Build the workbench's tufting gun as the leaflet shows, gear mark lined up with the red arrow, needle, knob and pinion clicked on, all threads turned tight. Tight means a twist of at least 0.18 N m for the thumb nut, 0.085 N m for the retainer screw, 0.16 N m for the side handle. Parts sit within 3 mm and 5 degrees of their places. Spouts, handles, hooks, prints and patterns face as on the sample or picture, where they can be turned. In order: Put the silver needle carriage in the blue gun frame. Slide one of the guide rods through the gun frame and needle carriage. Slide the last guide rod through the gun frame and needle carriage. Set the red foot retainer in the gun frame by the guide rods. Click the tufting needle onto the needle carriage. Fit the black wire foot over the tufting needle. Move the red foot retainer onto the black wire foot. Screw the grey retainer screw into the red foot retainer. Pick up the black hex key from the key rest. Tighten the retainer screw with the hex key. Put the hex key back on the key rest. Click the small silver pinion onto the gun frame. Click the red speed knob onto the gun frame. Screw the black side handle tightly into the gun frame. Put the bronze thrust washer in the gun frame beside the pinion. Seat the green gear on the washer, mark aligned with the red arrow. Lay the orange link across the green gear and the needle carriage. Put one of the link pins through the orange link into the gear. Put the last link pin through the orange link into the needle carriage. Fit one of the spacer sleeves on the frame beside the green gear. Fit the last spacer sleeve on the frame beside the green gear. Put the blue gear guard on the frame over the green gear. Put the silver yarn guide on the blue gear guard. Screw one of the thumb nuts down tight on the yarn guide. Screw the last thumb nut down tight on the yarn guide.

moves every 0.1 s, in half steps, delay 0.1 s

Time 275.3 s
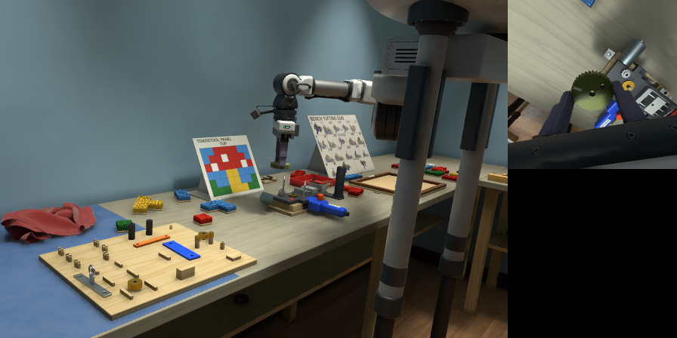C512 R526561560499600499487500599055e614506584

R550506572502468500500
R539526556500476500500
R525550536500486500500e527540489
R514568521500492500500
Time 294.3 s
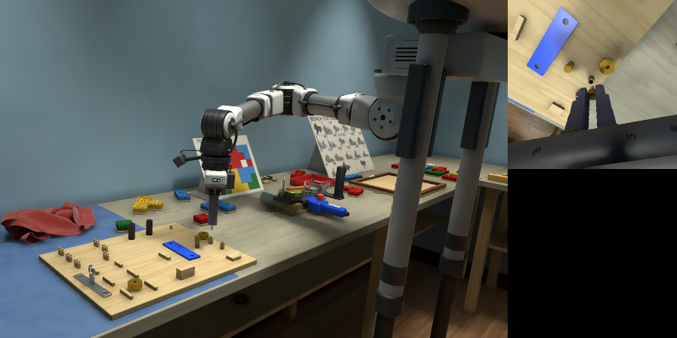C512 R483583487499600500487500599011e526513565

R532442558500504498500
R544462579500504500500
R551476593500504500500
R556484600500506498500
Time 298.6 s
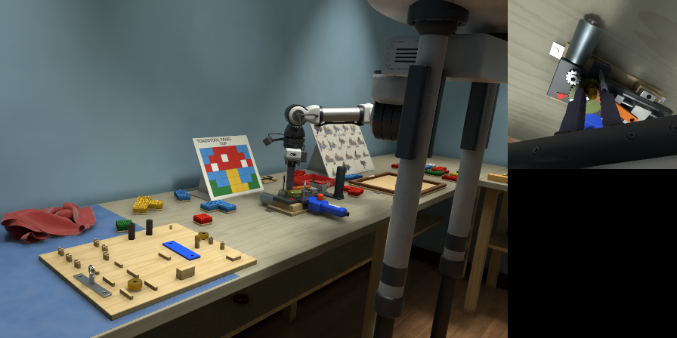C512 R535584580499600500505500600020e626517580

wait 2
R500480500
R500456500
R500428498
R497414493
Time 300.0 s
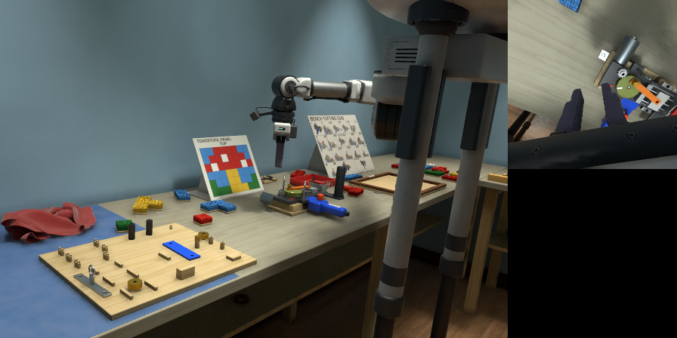C512 R522563558499600501505499600027e611505585

R445514404
R446514402
R445514404e382502499
R443514404e379506492
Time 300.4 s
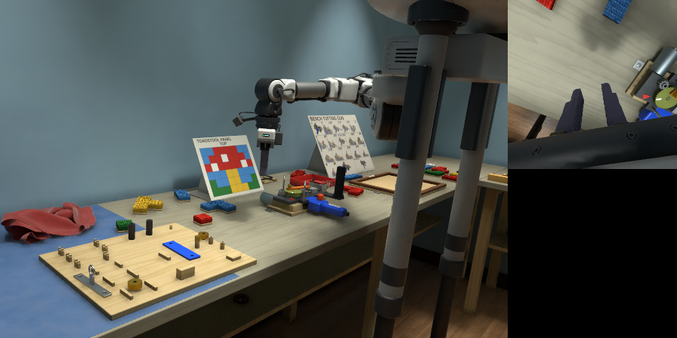C512 R510566538499600501505499600027e589503588

R443514404
R443514404
R443514404
R443514404
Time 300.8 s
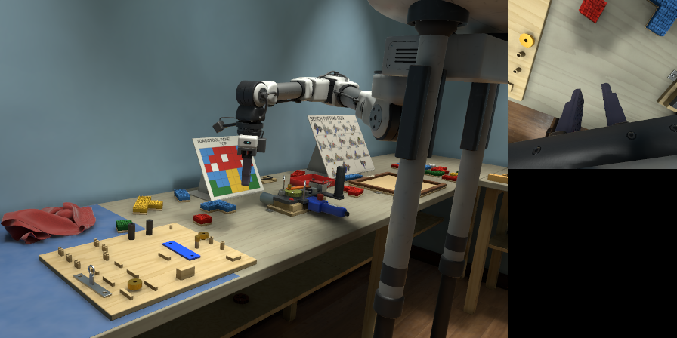C512 R498569518499600501505499600027e564503585

R443514404
R443514404
R445514404e399514437
R445514404e406516433
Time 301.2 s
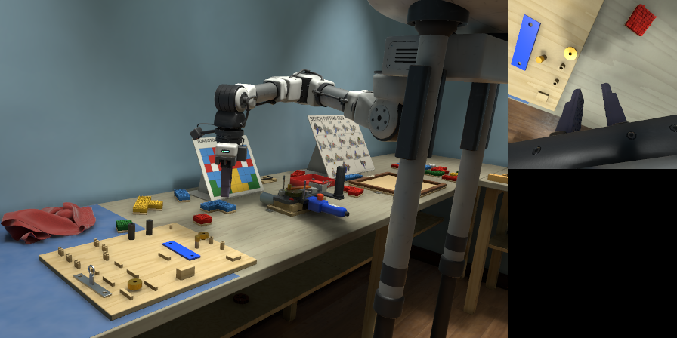C512 R487572498499600500505500600027e540504575

R450516411e417514431
R455518423e432516438
R467528444e452522455
R479540465e470520469
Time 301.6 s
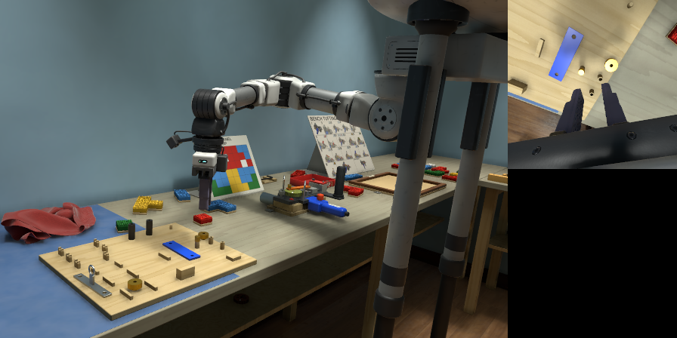C512 R477576481500600500505500600027e522507561

R491538484e486520487
R497526495e495514495
R500512500
hold
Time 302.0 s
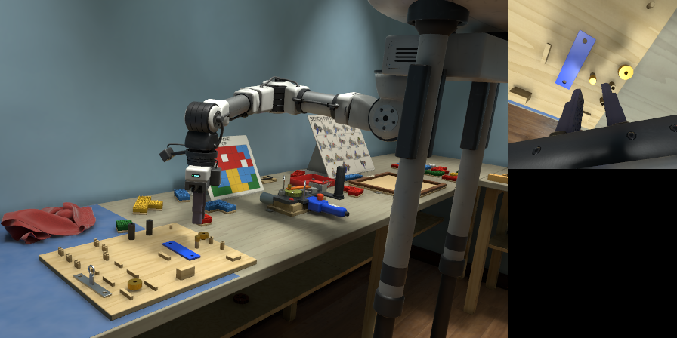C512 R475583478499600500505500600027e518511557

hold
hold
R500518502
R500538502
R500548502
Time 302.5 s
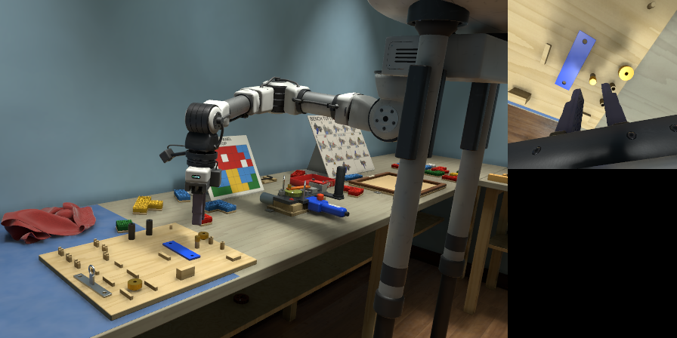C512 R475584478499600500505500600027e518512557

R500544500498500498500
R500534500
R500524500500500500500
R500512500
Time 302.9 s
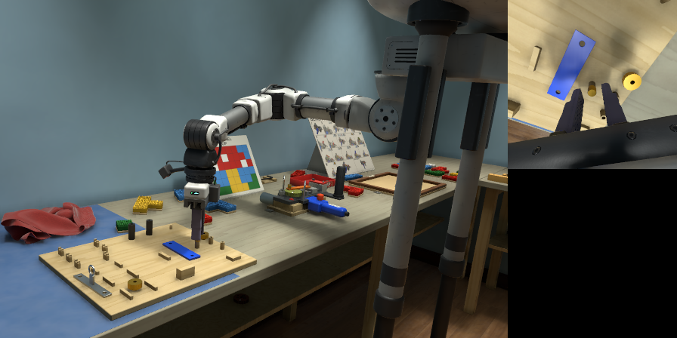C512 R475592478500600500505500600027e518516557

hold
hold
R500500500500500500473
hold
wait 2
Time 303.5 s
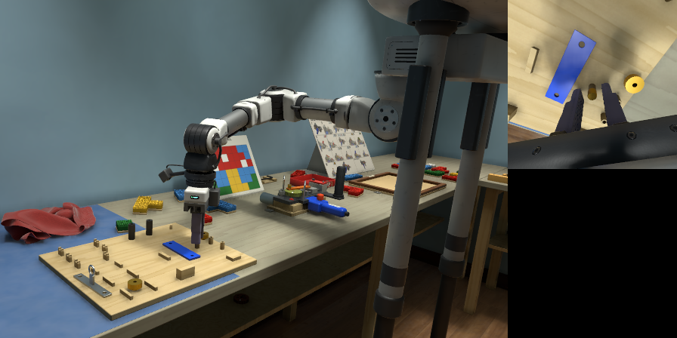C512 R475594478500600500505500600027e517517557

hold
hold
hold
hold
R500478500
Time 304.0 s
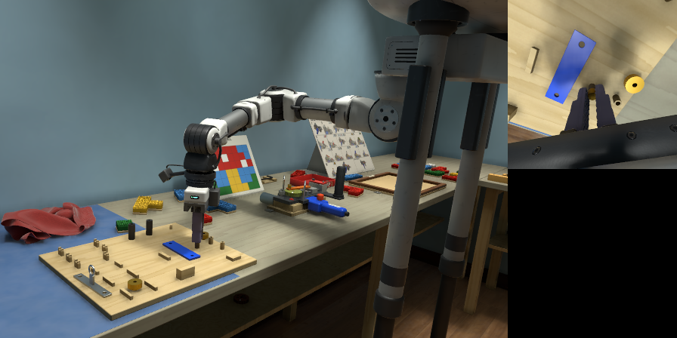C512 R475594478500600500505500600011e517517557

R502454500
R505428507
R511418515
R523424534
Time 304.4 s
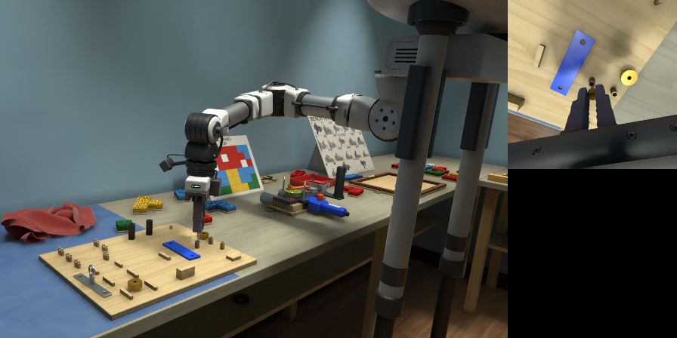C512 R475586479499600500505500600011e518513557

R536444553
R549466576
R559482588
R563490596
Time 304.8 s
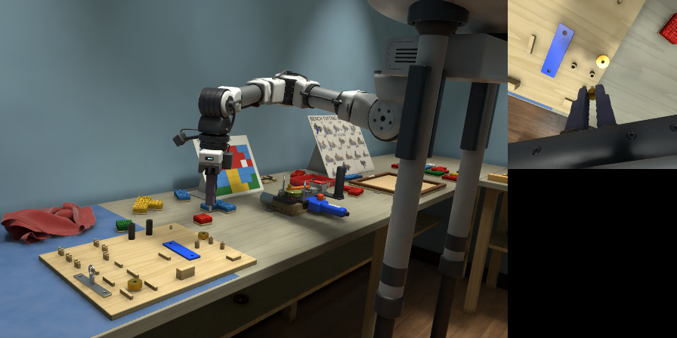C512 R482574489499600500505500600011e528505567

R565494596e604502566
R565494598
R563492596
R563492596
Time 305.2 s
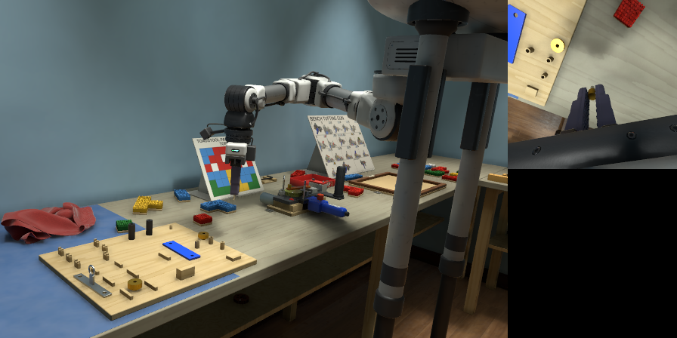C512 R495572508499600500505500600011e550505580

R563492596
R565492598
R565492596
R563492596
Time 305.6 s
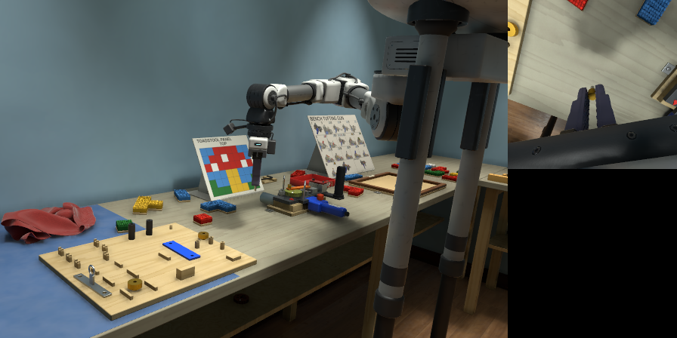C512 R508570528499600500505500600011e577504588

R563492596
R563492596
R563492596
R563492596e606508472
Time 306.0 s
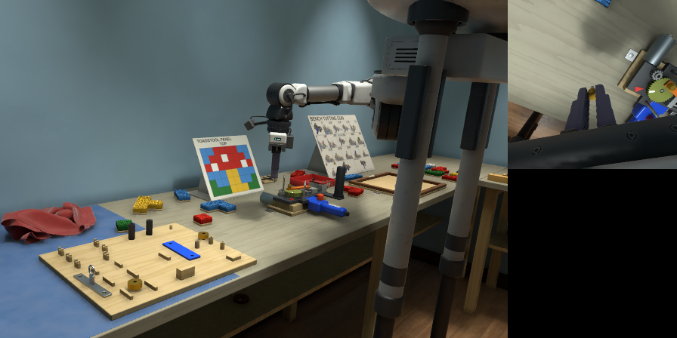C512 R522568548499600500505500600011e604504586

R563492596e599510468
R563492596e587512466
R563492596e577504464
R563492596e569506464
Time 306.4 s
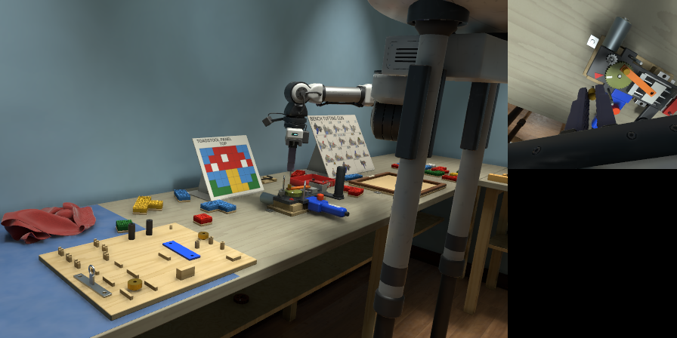C512 R535567567500600500505500600011e625506580

R560494593
R552506581
R543524567
R529542545
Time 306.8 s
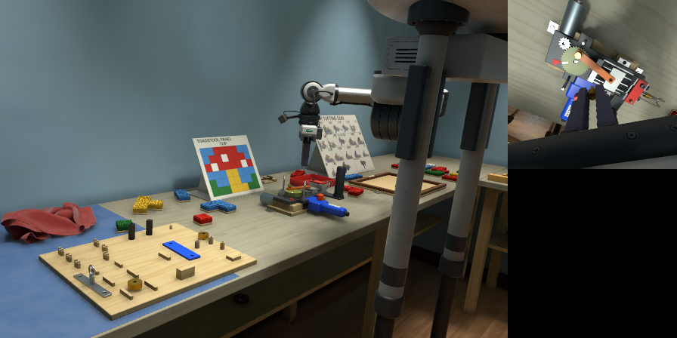C512 R547566586500600500505500600011e637508573

R517552526
R506546510
R502532502
hold
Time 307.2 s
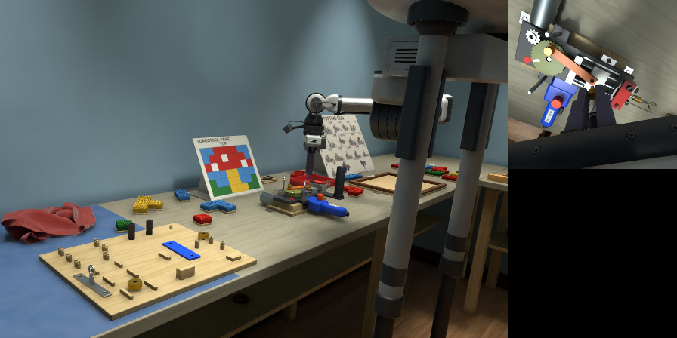C512 R552575592500600500505500600011e640512572

hold
hold
hold
R500512498
R500522498
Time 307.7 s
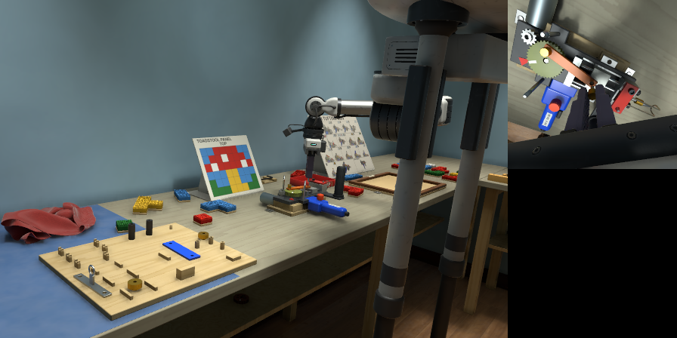C512 R552577592500600500505500600011e640513572

R500526498
R498524500
R500522500
R500518500
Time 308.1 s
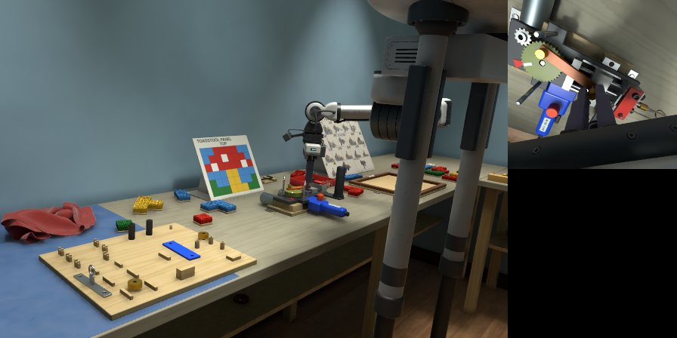C512 R552582592500600500505500600011e640515572

R500510500
hold
hold
hold
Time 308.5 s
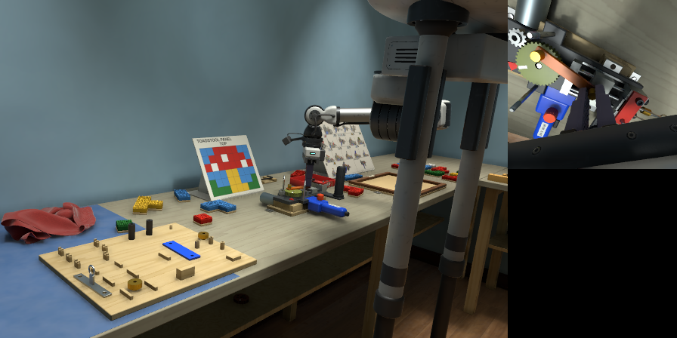C512 R552584592500600500505500600011e640517572

R500500500500500500510
R500500500500500500509
hold
hold
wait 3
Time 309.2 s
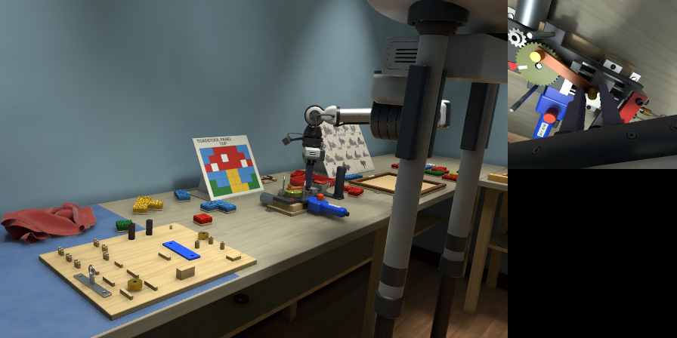C512 R552584592500600500505500600020e640517572

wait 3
R500478500
R498454498
R493430492
R483424482500502500511
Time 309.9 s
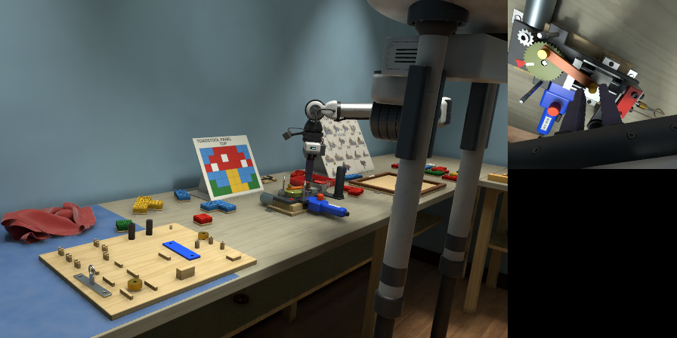C512 R551578592500600500505500600020e640514572

R462438467500504500500
R446462449498508500500
R429484433498510500500e435492537
R418498425500512500500e419496542
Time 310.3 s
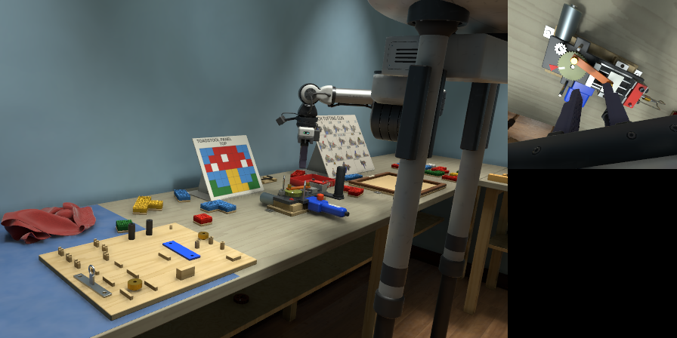C512 R543567584500600500509500600031e635507575

R413506420500512500500e405498543
R411508419500512500500
R413508420500512500500
R413506420500512500500
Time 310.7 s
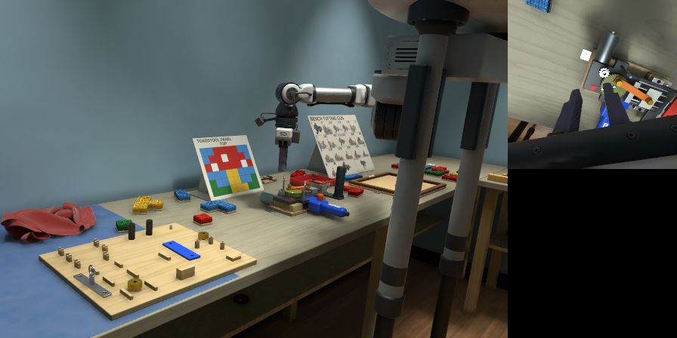C512 R525568568500600500517500599031e617506583

R413506420500512500500
R411506419500512502500
R411506419500512502500
R413506420500512500500e378506498
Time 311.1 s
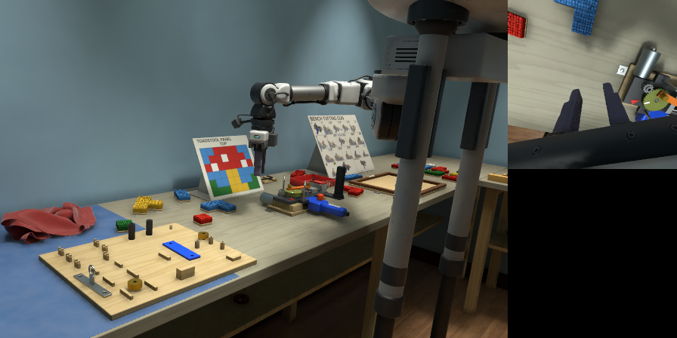C512 R507569551500600500525500597031e593505588

R413506420500512500500
R413506420500514502500
R411506419500514502500
R411506419500512500500
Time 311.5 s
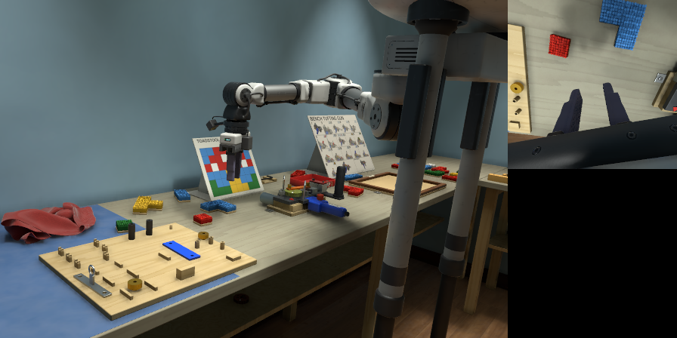C512 R489570535500600500535500594031e567505586

R411506419500512500500
R413504420500512502500
R413504420500512502500
R413506420500512502500
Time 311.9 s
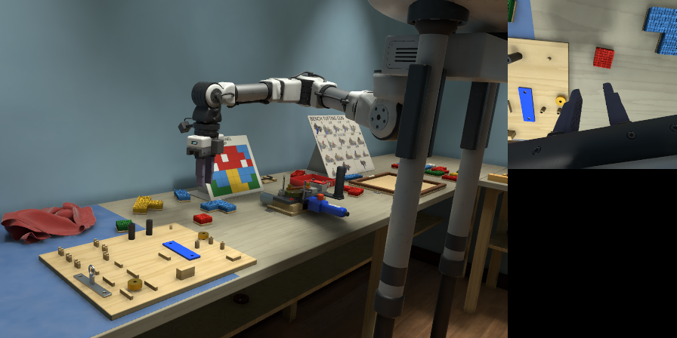C512 R471572518500600500542500591031e543505577

R411506419500512502500e407516429
R413506420500512502500
R422510428500510500500
R432518438500510500500
